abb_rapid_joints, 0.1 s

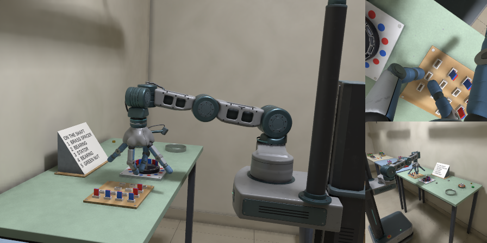R joints 89 -106 73 17 -68 95 6, 521 24 74, -1 -8 -100, 20 98 -8, 15, tips 0 -17 157, 124 0 138, 0 17 158, -124 0 138. Torso joints 566. Base. Camera 106 1176 456, 22 -96 -16, -97 -23 5
MoveAbsJ [88.9,-105.6,73.3,16.7,-68.4,94.5,6.5], vmax, fine, tool0;
g_MoveTo 14.6;
Set_thumb [0.0,-17.0,157.5];
Set_index [123.8,0.0,138.4];
Set_middle [0.0,16.6,157.8];
Set_ring [-123.8,0.0,138.3];
Set_torso [566.3];
Set_base [0.0,0.0,0.0];

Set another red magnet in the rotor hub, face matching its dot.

MoveAbsJ [90.0,-109.1,74.2,15.6,-72.5,91.4,4.5], vmax, fine, tool0;
g_MoveTo 15.0;
Set_thumb [0.0,-17.6,157.4];
Set_index [124.1,0.0,138.0];
Set_middle [0.0,16.5,157.8];
Set_ring [-123.9,0.0,138.6];
Set_base [0.1,0.0,0.0];
